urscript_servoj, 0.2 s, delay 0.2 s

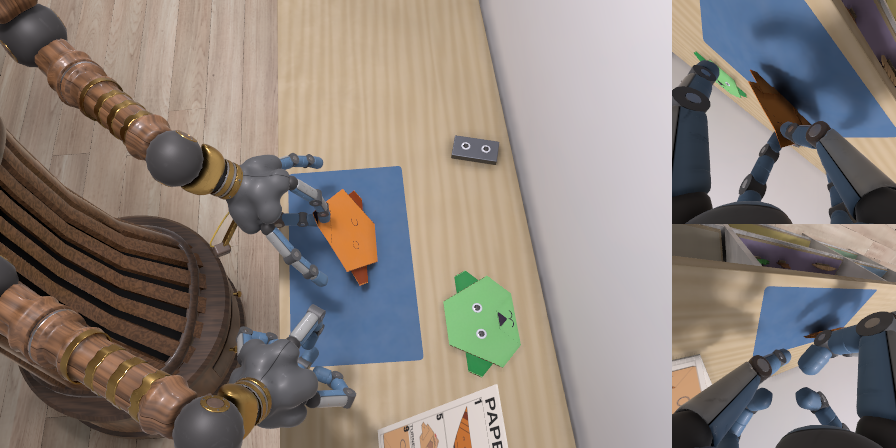R joints 42 2 -12 98 41 -97 -82, 584 -333 110, 35 55 -76, 41 64 65, 14, tips 0 0 179, 34 0 132, 0 34 132, -34 0 132. L joints -86 2 41 99 -33 -70 50, 595 -93 114, 68 2 -73, -73 -2 -68, 0, tips 0 7 178, 116 0 177, 0 -8 178, -116 0 177. Torso joints 560. Base. Camera 677 -626 1077, -5 47 -88, 100 -2 -6
servoj([0.7412, 0.0390, -0.2017, 1.7161, 0.7177, -1.6916, -1.4335]) # right
rq_move(236) # right
set_thumb([0.000, 0.000, 0.179]) # right
set_index([0.034, 0.000, 0.132]) # right
set_middle([0.000, 0.034, 0.132]) # right
set_ring([-0.034, 0.000, 0.132]) # right
servoj([-1.5049, 0.0287, 0.7101, 1.7220, -0.5765, -1.2266, 0.8714]) # left
rq_move(255) # left
set_thumb([0.000, 0.007, 0.178]) # left
set_index([0.116, 0.000, 0.177]) # left
set_middle([0.000, -0.008, 0.178]) # left
set_ring([-0.116, 0.000, 0.177]) # left
set_torso([0.560])
set_base([0.000, 0.000, 0.0000])

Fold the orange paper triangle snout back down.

servoj([0.7412, 0.0398, -0.2016, 1.7145, 0.7177, -1.6909, -1.4338]) # right
rq_move(235) # right
set_index([0.035, 0.000, 0.132]) # right
servoj([-1.5453, -0.0437, 0.6363, 1.6629, -0.6043, -1.2018, 1.0434]) # left
set_thumb([0.000, -0.005, 0.171]) # left
set_index([0.115, 0.000, 0.177]) # left
set_middle([0.000, 0.009, 0.168]) # left
set_ring([-0.115, 0.000, 0.177]) # left
